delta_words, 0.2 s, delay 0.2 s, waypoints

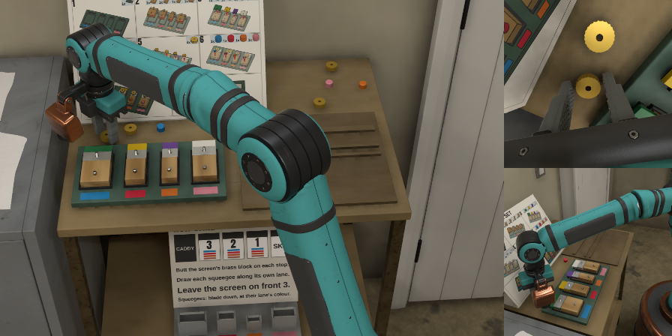R -322 1193 1370, 0 100 0, 75 0 -66, 35. Camera 1211, 0 69 73, 100 1 0

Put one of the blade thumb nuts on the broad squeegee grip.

R right 0 cw 1
